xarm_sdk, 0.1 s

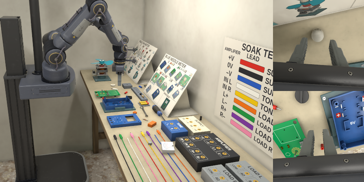R 433 -148 115, 0 0 -100, -21 -98 0, 16. L 590 381 68, 0 0 -100, -29 -96 0, 42. Base. Camera 44 -1730 646, 28 90 -34, 96 -29 3
right.set_servo_cartesian([433.4, -148.0, 114.8, 179.9, -0.1, -12.2])
right.set_gripper_position(125)
left.set_servo_cartesian([589.8, 381.0, 67.9, -179.9, 0.3, -17.1])
left.set_gripper_position(324)
base.move(0.0, 0.0, 0.0)

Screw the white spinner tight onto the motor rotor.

right.set_servo_cartesian([433.5, -148.0, 114.8, 180.0, 0.0, -12.2])
left.set_servo_cartesian([589.8, 380.9, 67.4, -179.9, 0.3, -18.9])
